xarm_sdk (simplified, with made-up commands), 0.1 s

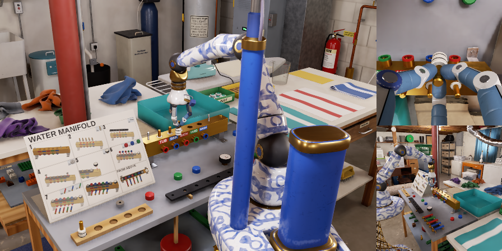R 507 205 193, -1 0 -100, 10 100 0, 6, tips 0 -12 146, 9 5 146, -10 6 146. Base. Camera -935 530 856, 88 -22 -41, -24 -97 2
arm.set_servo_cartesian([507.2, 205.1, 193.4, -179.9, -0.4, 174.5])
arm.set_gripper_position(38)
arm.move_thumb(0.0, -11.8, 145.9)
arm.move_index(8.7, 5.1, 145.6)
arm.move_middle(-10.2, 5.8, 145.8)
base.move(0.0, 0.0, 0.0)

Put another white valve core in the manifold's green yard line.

arm.set_servo_cartesian([559.9, 169.4, 191.2, -179.9, -0.4, 174.5])
arm.set_gripper_position(0)
arm.move_thumb(0.0, -0.7, 140.2)
arm.move_index(-6.2, -3.3, 136.4)
arm.move_middle(4.9, -2.7, 136.3)
base.move(0.1, 0.0, 0.0)
